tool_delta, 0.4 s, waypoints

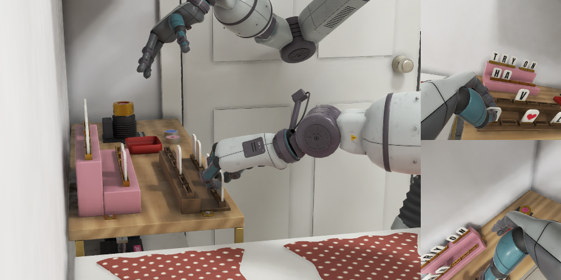R -119 221 1691, -10 65 -75, -77 43 47, 119, tips 21 -14 152, 30 130 154, 6 130 155. L 19 413 1309, -30 67 68, 94 8 34, 1, tips 22 -46 153, 30 -67 154, 6 -69 154. Base. Camera 482, 0 25 97, 100 1 0

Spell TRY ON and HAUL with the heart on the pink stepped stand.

R500500500t500500500i500500500 L539494466500500500499t501487496i499508497m500505498
